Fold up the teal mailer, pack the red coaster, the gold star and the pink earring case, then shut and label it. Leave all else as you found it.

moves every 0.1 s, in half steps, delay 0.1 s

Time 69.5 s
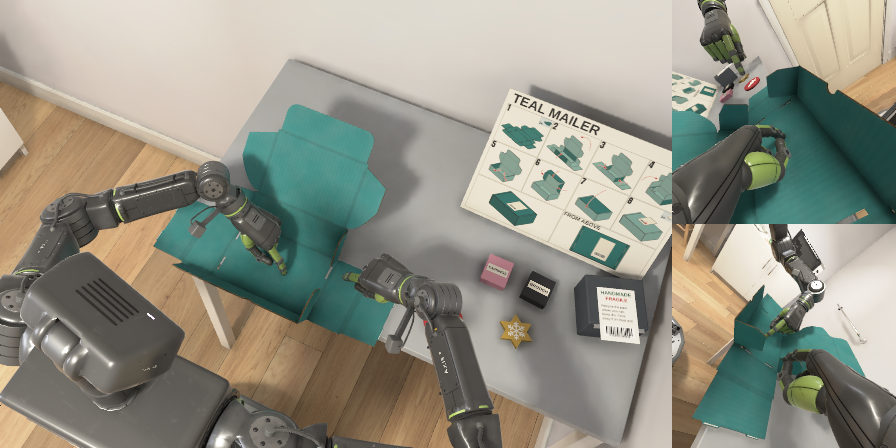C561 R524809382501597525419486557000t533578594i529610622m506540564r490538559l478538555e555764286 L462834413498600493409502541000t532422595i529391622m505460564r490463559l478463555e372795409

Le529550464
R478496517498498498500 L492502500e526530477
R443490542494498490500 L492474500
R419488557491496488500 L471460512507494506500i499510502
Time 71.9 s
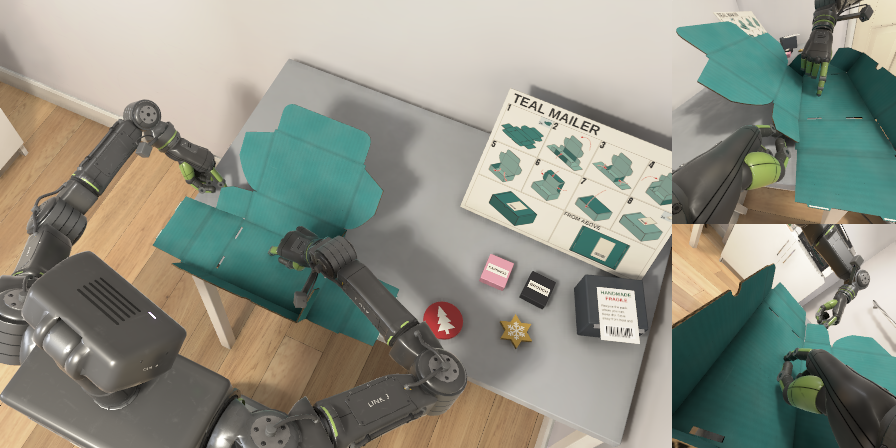C561 R484833408510598518416499554000t533578594i528613620m506540564r490538559l478538555e544779328 L424832450503591459400501494000t532422595i529390621m505460564r490463559l478463555e362795407

Ri502493502 L517468428502474490500
L536476432500472490500
Ri502494502 L551488440500472490500
Ri502493503 L561500448502472490500i501498499
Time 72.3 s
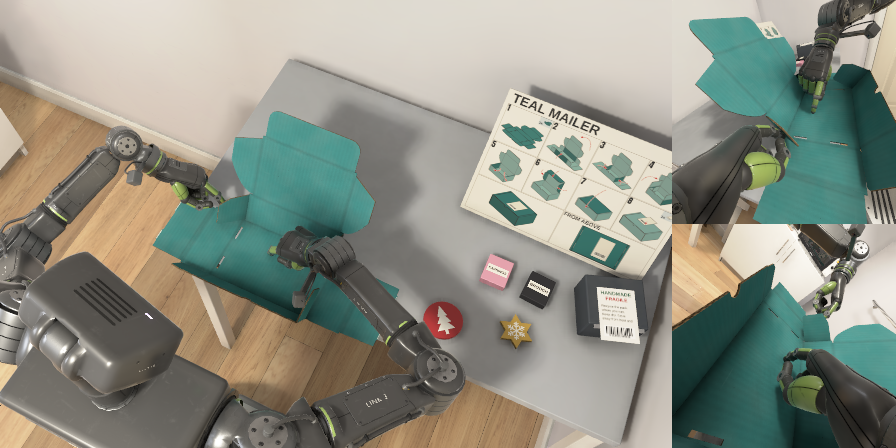C561 R484833408510598518416499555000t533578594i528611620m506540564r490538559l478538555e544779328 L428826435517591463404507475000t532422595i528392622m505460564r490463559l478463555e347801396

L566512462502470490500
L567524476504470491500i501497499
Ri503492503 L561532492504472491500
L549538501504476493500
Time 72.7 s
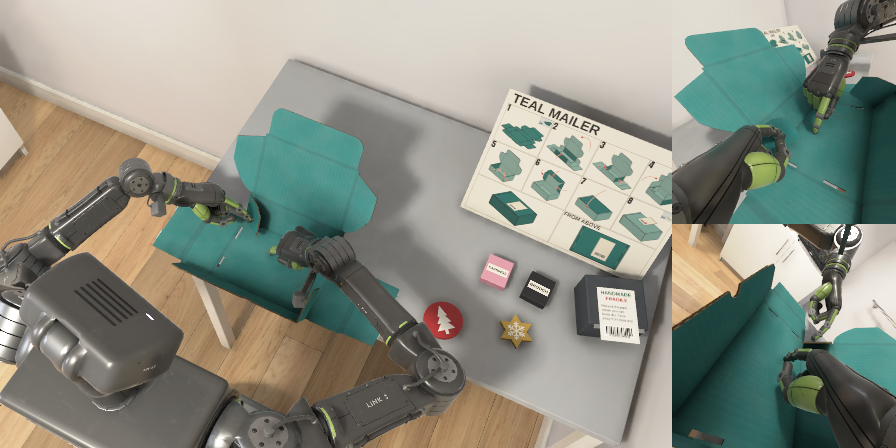C561 R484833408510598518416499555000t533578594i528612621m506540564r490538559l478538555e544779328 L442828427531590470412514454000t532422595i529391621m505460564r490463559l478463555e347808389

Ri503491503 L530530505503484495500
hold
L502504502i499500500
Ri503490503
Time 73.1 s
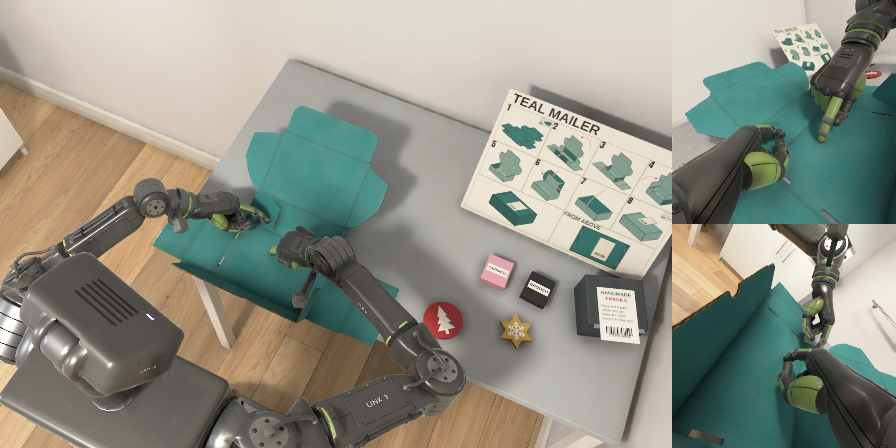C561 R484833408510598518416499555000t533578594i529612621m506540564r490538559l478538555e544779328 L450834427538589476419519444000t532422595i530389621m505460564r490463559l478463555e350813385

L484488498499508504500
L460466497496520507500
Ri502490504 L439456505494530509500i499501501
Ri502489504 L429462514494532509500
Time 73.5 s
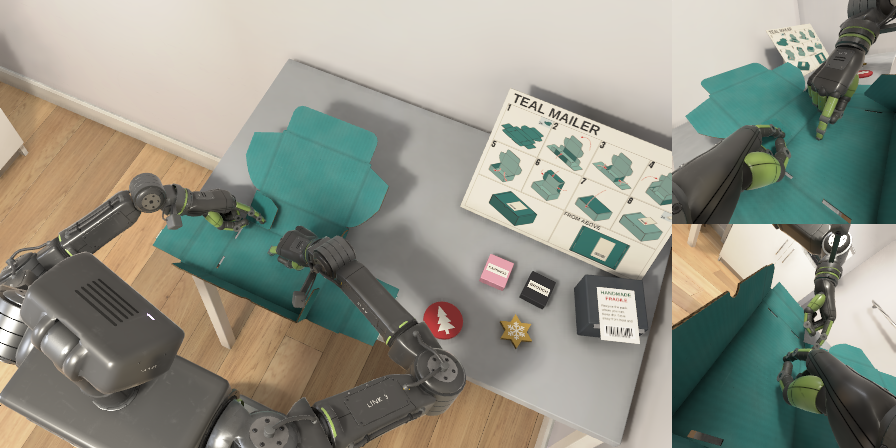C561 R484833408510598518416499555000t533578594i529611621m506540564r490538559l478538555e544779328 L445831427534590473415517450000t532422595i529389621m505460564r490463559l478463555e348810388

L426474526498532508500
Ri502490503 L428490535502530509500i500501500
L436500526511524505500
L448504504523518499500
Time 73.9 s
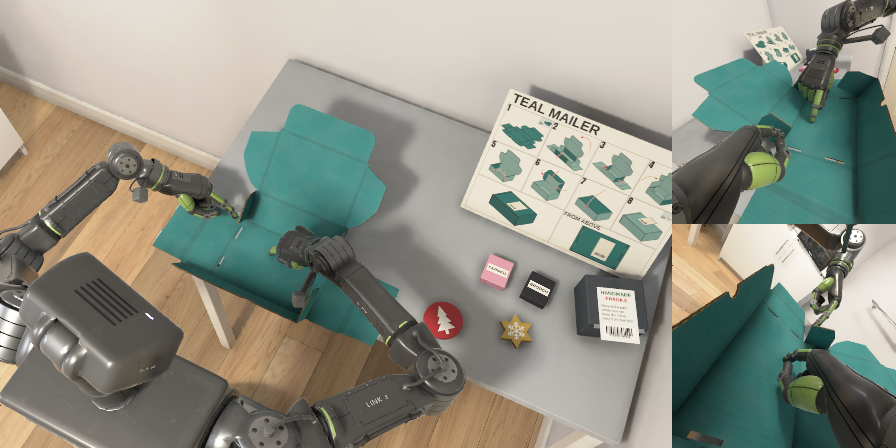C561 R484832408510598518416499555000t533578594i529610621m506540564r490538559l478538555e544779328 L429825432521592466405510471000t532422595i528390622m505460564r490463559l478463555e343802393

L456508488529514498500
L458508484531510497500
L460510485532510495500
L460510485530510493500
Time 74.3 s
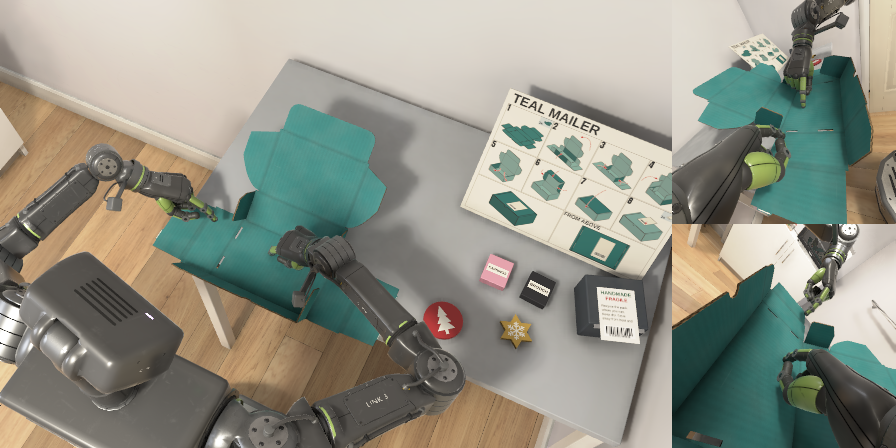C561 R484832408510598518416499555000t533578594i529610621m506540564r490538559l478538555e544779328 L419827431519597483403516484000t532422595i529390622m505460564r490463559l478463555e333799388

L459510480531510491500
L460510477529508490500
L461510475529506488500
Ri502490502 L463508473528504484500
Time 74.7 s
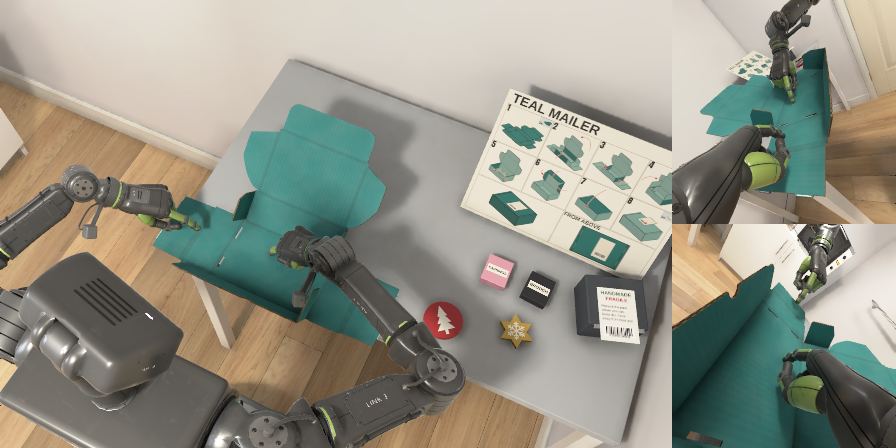C561 R484832408510598518416499555000t533578594i529610621m506540564r490538559l478538555e544779328 L410829428524597505403525496000t532422595i529390622m505460564r490463559l478463555e322796377

L462510467529504482500e471512411
Re495496511 L462514460528504484500e487528396
Ri502489503 L463518444526504483500
Ri503490503 L467524429522504483500
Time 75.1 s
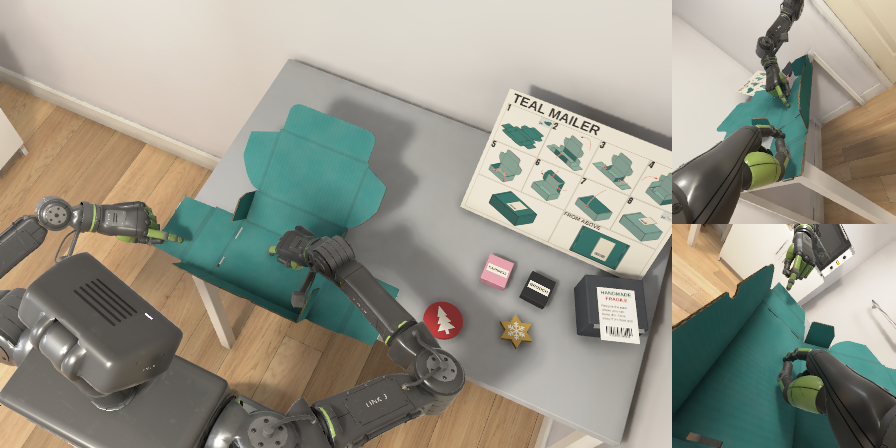C561 R484833408510598518416499555000t533578594i528610621m506540564r490538559l478538555e544779328 L402831422537589525407537506000t532422595i529390622m505460564r490463559l478463555e315798357

L477520441515502487500
Ri503489504 L490510473
hold
Ri503488504
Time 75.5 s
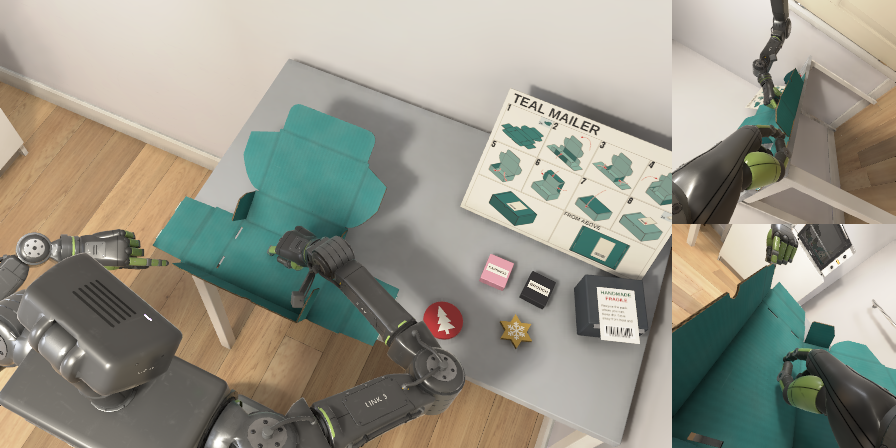C561 R484833408511598518417499555000t533578594i528611621m506540564r490538559l478538555e544779328 L397835411545582535411544513000t532422595i529390622m505460564r490463559l478463555e316803336

R505522495 L502500500
hold
L509500498
L536506494
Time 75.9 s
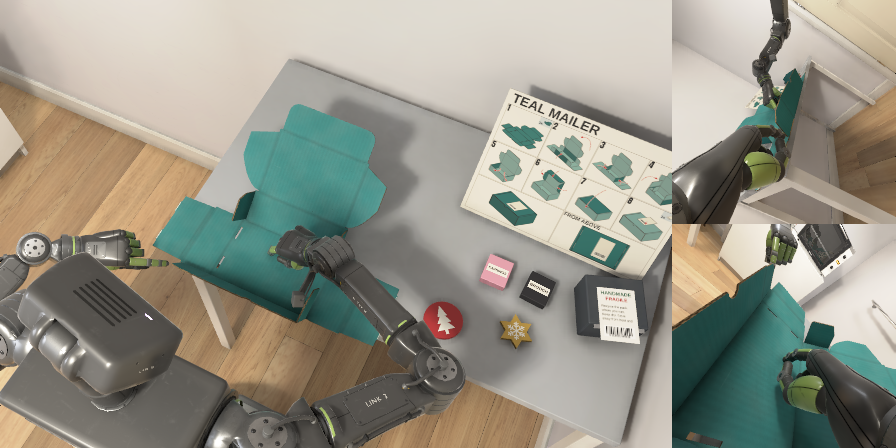C561 R484832409511598518417499555000t533578594i529610621m506540564r490538559l478538555e544779328 L397835411545582535411544513000t532422595i529390622m505460564r490463559l478463555e316803336

L558508499500504502500
L559490528501512506500
L553470553502520511500
L559464557503526513500
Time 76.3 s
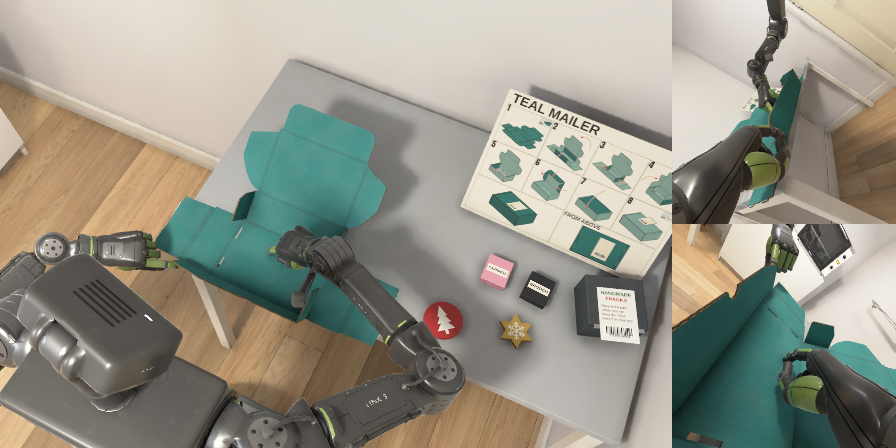C561 R484832408511598518417499555000t533578594i529610621m506540564r490538559l478538555e544779328 L406835412545583533411542517000t532422595i529391622m505460564r490463559l478463555e318805345

L570466545505530513500
L581474523507530516500i499498499
L584480501507530516500
L577488479509532514500
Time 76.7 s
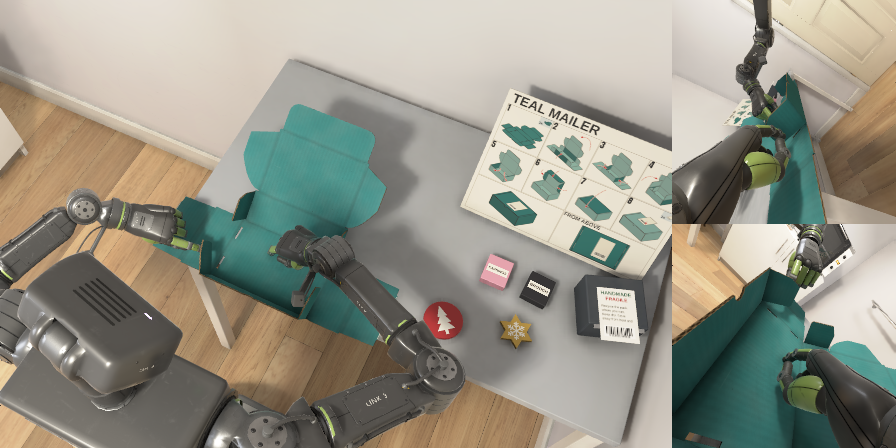C561 R484832409510598518416499555000t533578594i529610621m506540564r490538559l478538555e544779328 L421829421542587526412531537000t532422595i529391622m505460564r490463559l478463555e326804372

L564498461509534512500
L547510449509532512500i501497499
Ri501488503 L530514449509528512500
L513508470506516508500
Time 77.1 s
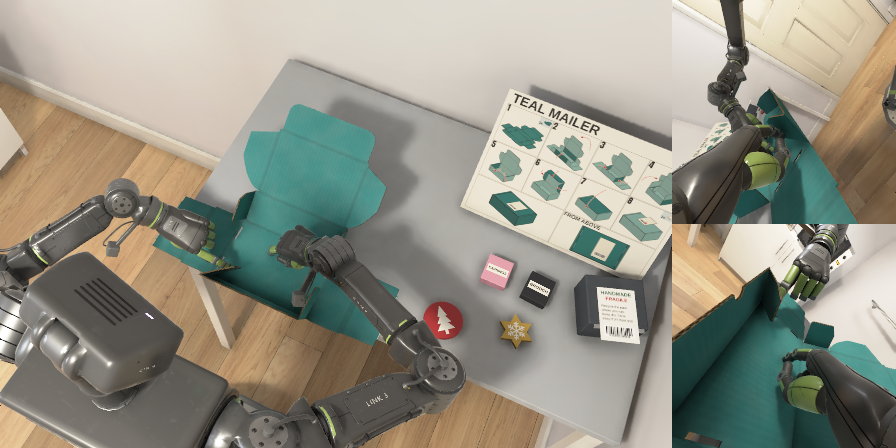C561 R484832409510598518416498555000t533578594i529610621m506540564r490538559l478538555e544779328 L435829413537590523421518559000t532422595i528391621m505460564r490463559l478463555e338807384

R504516493
R504490493i501488504
R500462492494500492500 L497500503498498498500
R486442491490500500500 L489490522495488493500
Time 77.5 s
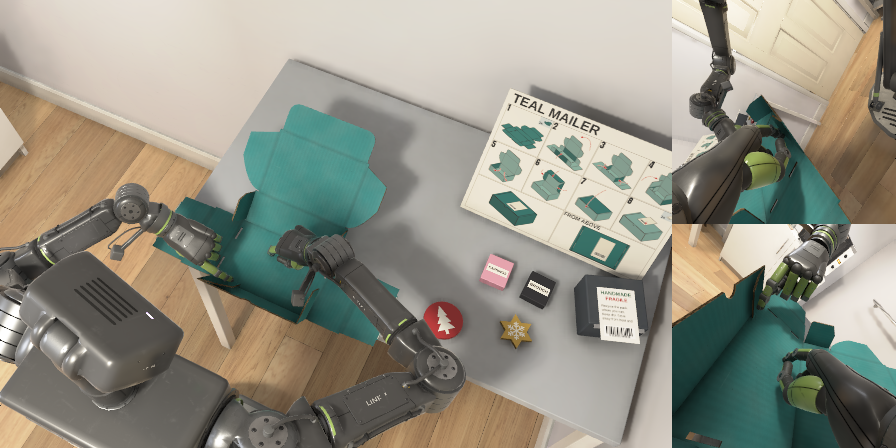C561 R484832408512598517416501555000t533578594i530606623m506540564r490538559l478538555e544778329 L437830410536591522425514565000t532422595i528389621m505460564r490463559l478463555e339807385

R468434487487502505500i499507498 L478482540492476490500i501500500
R458434484486502509500i499509497e494470527 L463484545491470488500i501501500
R457436484487504511500i499510497e495472523 L448492539493470486500
R458438484487504513500e493476521 L434500528493472486500i500501501
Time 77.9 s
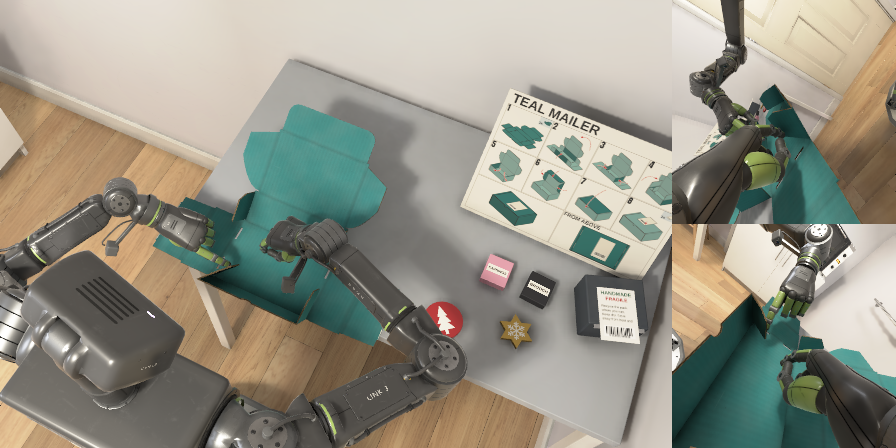C561 R478819406508599508417502556000t533578594i530604623m506540564r490538559l478538555e544773333 L432828417539589523418522552000t532422595i529389621m505460564r490463559l478463555e334806382

R464444486487502511500 L429506514491472488500
R479466491492502506500 L433506497484474488500e451488435
L441506478480476489500
L449508470476478486500
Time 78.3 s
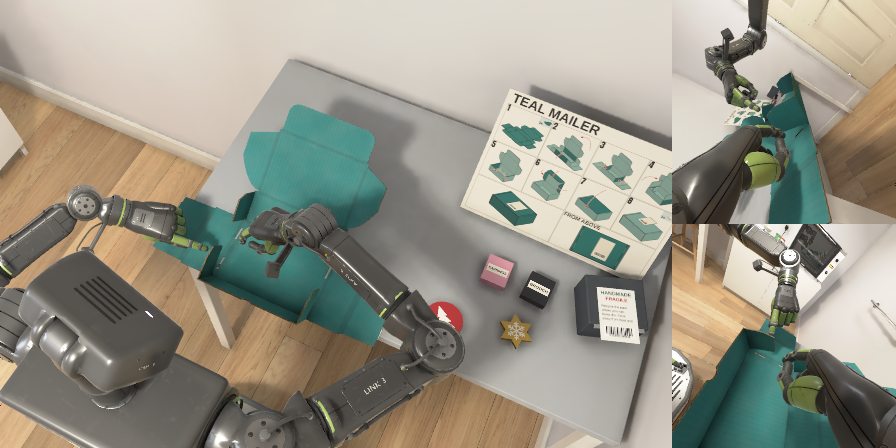C561 R470808403500600500418500558000t533578594i529609622m506540564r490538559l478538555e543768337 L417828421543587524412535532000t532422595i529390622m505460564r490463559l478463555e322802369

L456510469477478484500
L464518469482480479500
L471524467487480476500
L475528466489480475500
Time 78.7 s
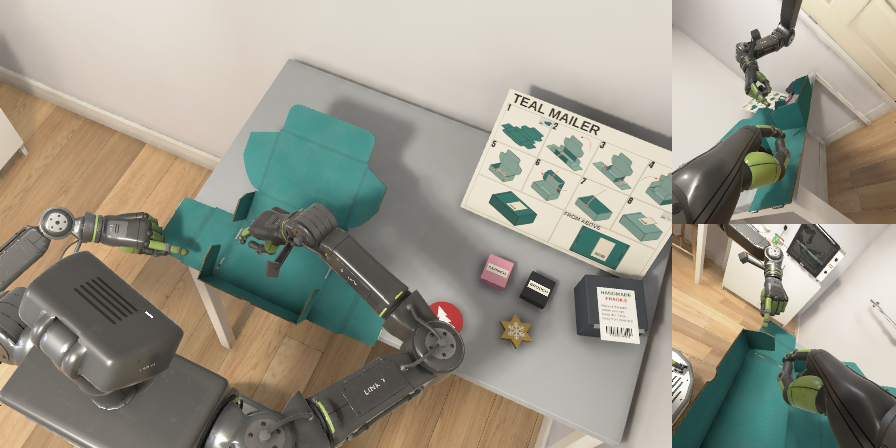C561 R470808403500600500418500558000t533578594i529610622m506540564r490538559l478538555e543768337 L407831415551584517414550510000t532422595i529390622m505460564r490463559l478463555e317803352

L477528466489480475500
L479530466490478473500
L479530466492478473500
L479530466492480473500
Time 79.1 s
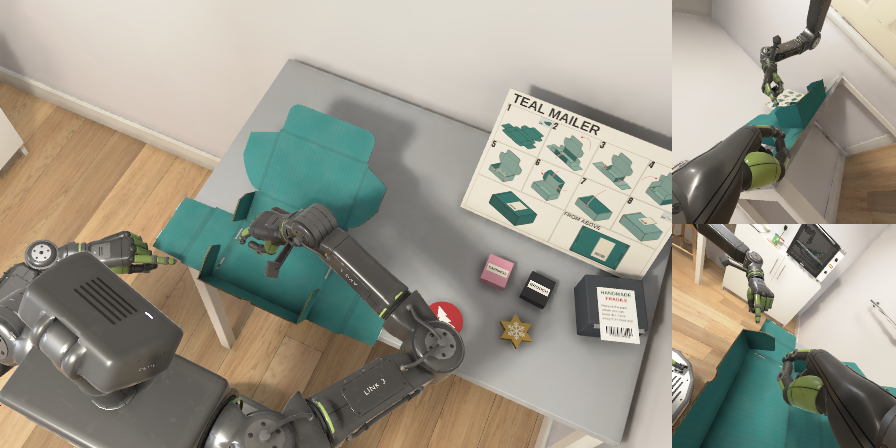C561 R470808403500600500418500558000t533578594i529610622m506540564r490538559l478538555e542768337 L402837408564574520426566492000t532422595i529390622m505460564r490463559l478463555e323810331

L482526469491482475500
L490516481495490487500
hold
hold
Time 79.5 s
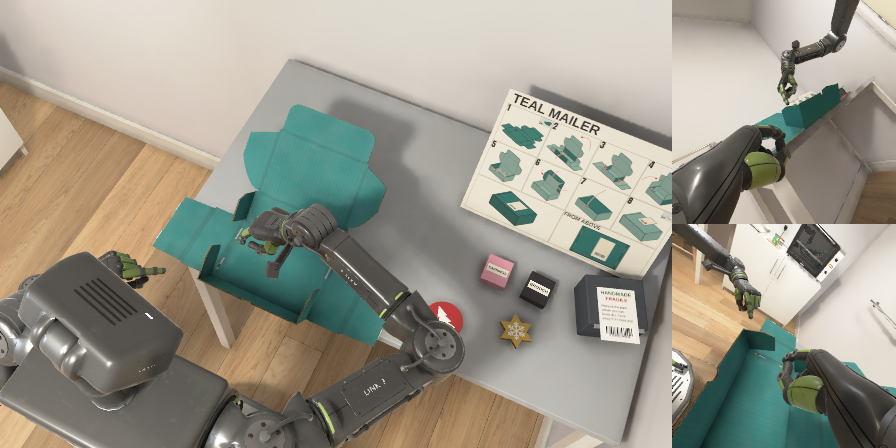C561 R470808403500600500418500558000t533578594i529610622m506540564r490538559l478538555e542768337 L398843402573564525439577480000t532422595i529390622m505460564r490463559l478463555e332813317

hold
hold
L502498498
R503498497 L504498499
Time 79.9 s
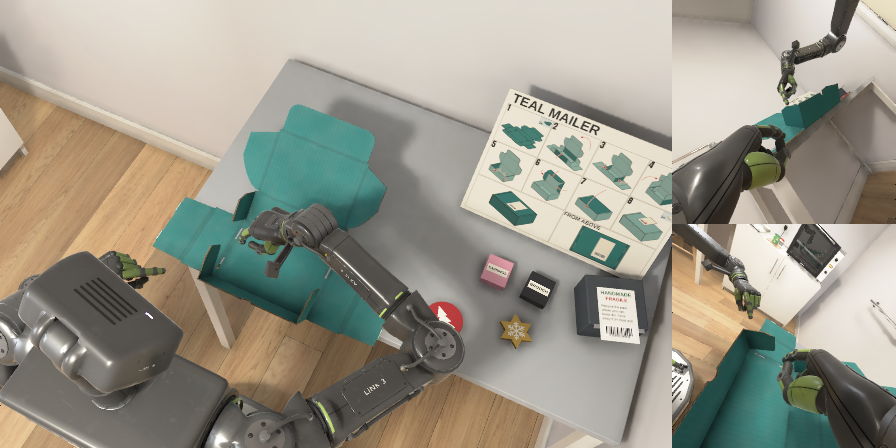C561 R470808403500600500418500558000t533578594i529610622m506540564r490538559l478538555e542768337 L398843402573564525439577480000t532422595i529390622m505460564r490463559l478463555e332813318

hold
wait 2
Rt500497503i499500500m500500501
Rt498483518i498499501m500498514
Rt493456530i496498502m499513543r500500502l500500501
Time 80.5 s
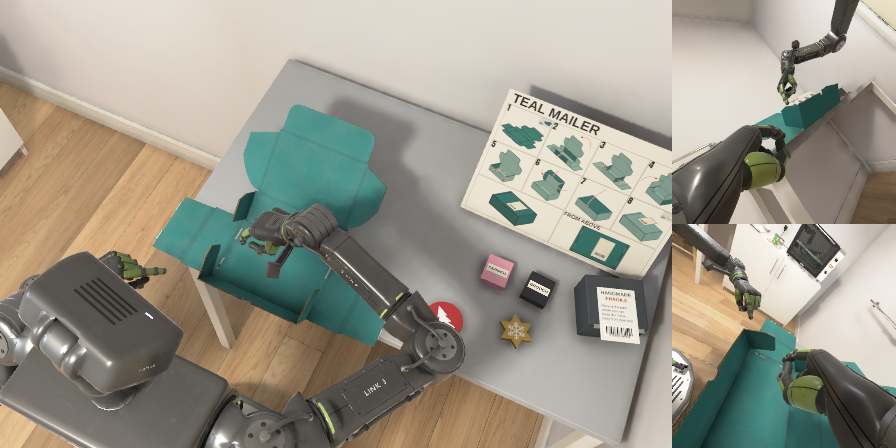C561 R471808402500600500418500558000t533578595i529610622m506540564r490538559l478538555e543768336 L399843402573564525439577480000t532422595i529390622m505460564r490463559l478463555e332813318

Rt488431528i496496503m500547558r500501503l500500502
Rt487434514m500559544r500502506l501500502
Rt488449499i498498501m501549518l500501503
Rm501527501l500501503
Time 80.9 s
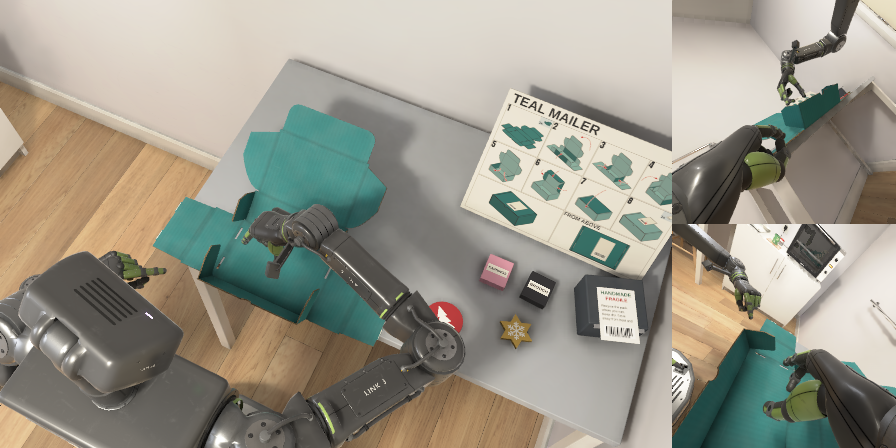C561 R471808402500600500418500558062t523515628i525606624m505577623r490539562l478538556e543768336 L399843402573564525439577480000t532422595i529390622m505460564r490463559l478463555e332813318

Rm501514500
Rr500501501
Lt500501502i499500500
Lt499515515i497501501m500502511r500502504
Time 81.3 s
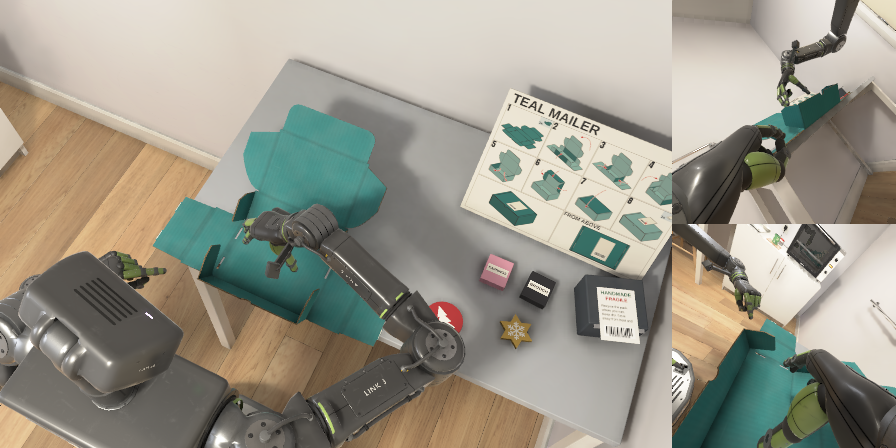C561 R471808402500600500418500558096t516489623i524606624m506606625r490540565l478539559e543768336 L399843402573564525439577480000t532422595i529390622m505460564r490463559l478463555e332813318

Lt494544530i495503502m500489540r500501529l502504514
Lt489571528i493504502m499459557r498474557l500494540
Lt487567516m499435547r497438557l496461552
Lt488550501i497502501m499444522r498437534l491431533
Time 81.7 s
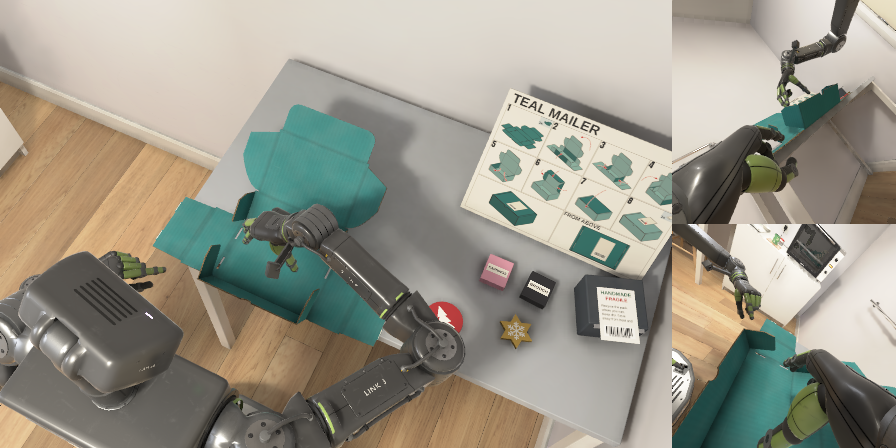C561 R471808402500600500418500558096t515488623i524606624m506607626r490541566l478539559e543768336 L399843402573564525439577480024t528461623i524392623m505452604r490464589l478468572e332813318

Lt492526495r500459507l496443509
Lm500489499r500483498l496468494
Lr500489498l500490495
Ll500495497
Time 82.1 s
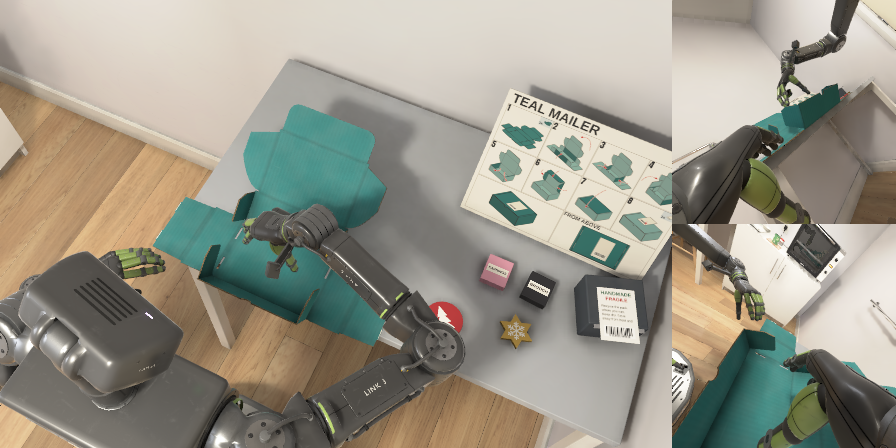C561 R471808402500600500418500558096t515488623i524606624m506607626r490541566l478539559e543768336 L399843402573564525439577480096t515510623i521394624m504396626r488401623l472400605e332813318

Lt500501500
R502500498 L502500500500498500500
R496526501 L504510501503490495500
R489558502 L506520501507478487500
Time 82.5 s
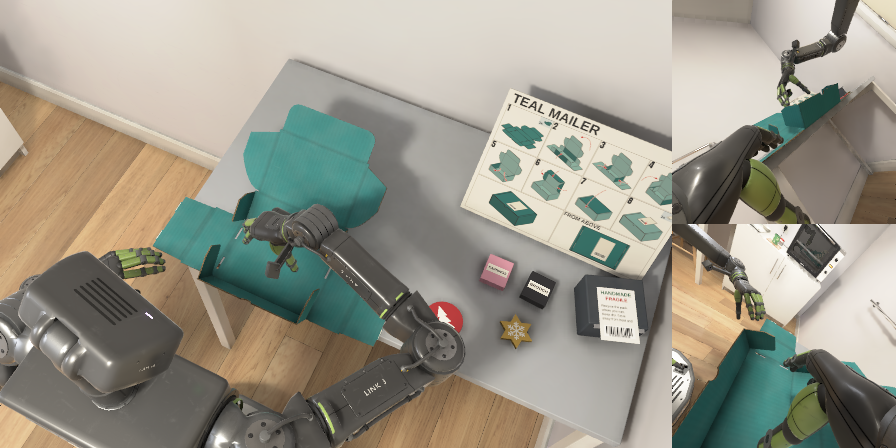C561 R471808402500600500418500558096t515488623i524606624m506607626r490541566l478539559e543768336 L399843402572564525439577479096t515512623i521394624m504394625r488393621l473398604e332813318

R487576503 L506528501512472484500
R489576504 L506528501512472482500e563520465
R491568502 L505528503512470482500e553514473
R493554503 L507530504512470484500e561516477
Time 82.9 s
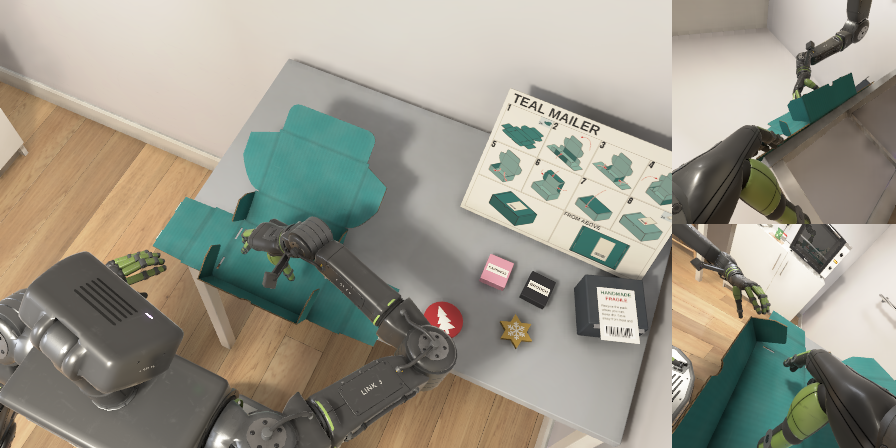C561 R468823403500600500418500558096t515488623i524606624m506607626r490541566l478539559e540776337 L400848403573553543453585475096t515512623i521394624m504394625r488393621l473398604e345818310

R496542501 L507530504512472484500
R500536500 L507528504512472484500e568518489
R502524498 L509528504512472484500e558514497
L509530506510472484500e549512503
